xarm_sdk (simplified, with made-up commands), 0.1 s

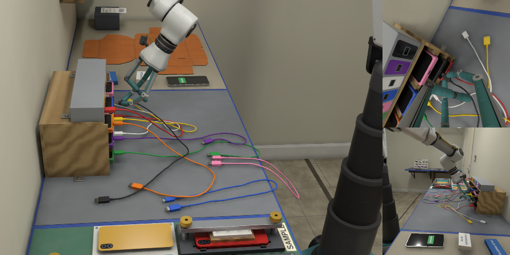R 595 -437 932, 51 -22 -83, -77 30 -56, 36, tips 0 53 154, 10 2 197, -10 1 197. Base. Camera 1068 762 1596, -44 -74 -50, -87 48 5
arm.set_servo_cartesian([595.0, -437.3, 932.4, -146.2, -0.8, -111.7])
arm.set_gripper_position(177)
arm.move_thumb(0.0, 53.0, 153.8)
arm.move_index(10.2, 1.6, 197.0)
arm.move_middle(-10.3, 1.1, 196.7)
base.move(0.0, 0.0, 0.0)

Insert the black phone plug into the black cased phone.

arm.set_servo_cartesian([597.8, -438.6, 933.0, -146.2, -0.8, -111.7])
arm.set_gripper_position(103)
arm.move_thumb(0.0, 53.1, 153.8)
arm.move_index(-5.7, 0.1, 191.7)
arm.move_middle(5.6, 0.4, 191.5)
base.move(-0.1, 0.2, 0.0)
